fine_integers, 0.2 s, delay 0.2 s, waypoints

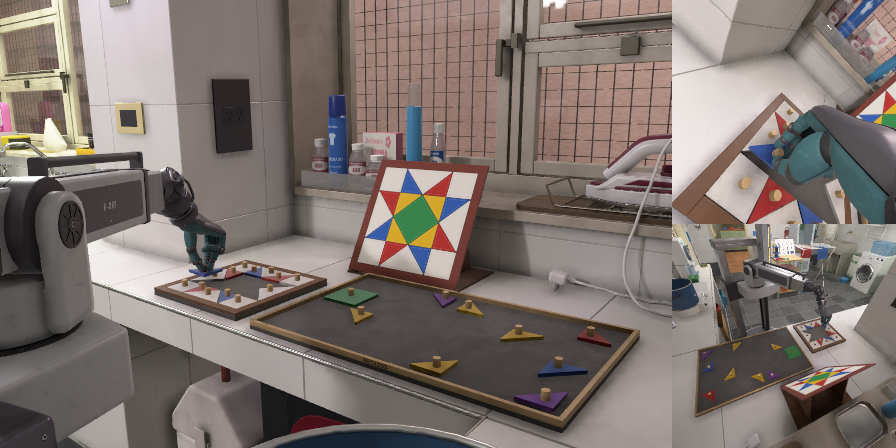R 678 215 923, 1 0 -100, 99 -15 1, 5, tips 15 39 122, 24 62 122, 7 56 123, -9 30 72, -17 31 63. Base. Camera -388 -659 1307, 87 44 -21, 44 -90 -3
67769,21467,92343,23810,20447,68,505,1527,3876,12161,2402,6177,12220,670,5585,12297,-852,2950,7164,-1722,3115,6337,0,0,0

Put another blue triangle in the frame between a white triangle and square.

67768,21220,92334,23830,20403,37,0,1518,4193,12038,2360,5970,12170,663,5430,12237,-878,2978,7177,-1669,3147,6473,23,-1,-2
